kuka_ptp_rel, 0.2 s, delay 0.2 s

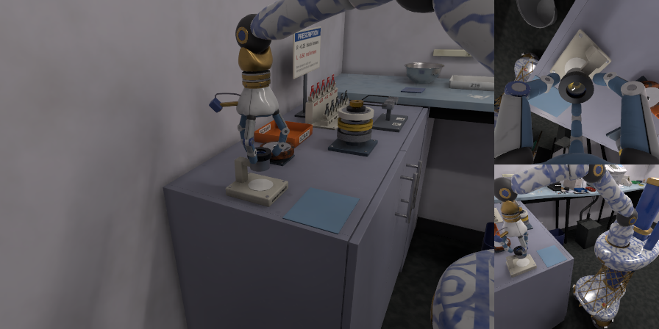R joints 18 45 7 65 -5 70 69, 620 -138 109, -1 1 -100, 17 -99 -1, 59, tips 0 -38 147, 32 19 146, -32 18 146. Torso joints 528. Base. Camera 247 488 410, 50 -76 -42, -85 -53 -5

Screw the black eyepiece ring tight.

PTP_REL {A1 2.27, A2 0.37, A3 4.19, A4 0.04, A5 -3.13, A6 0.35, A7 -20.88}
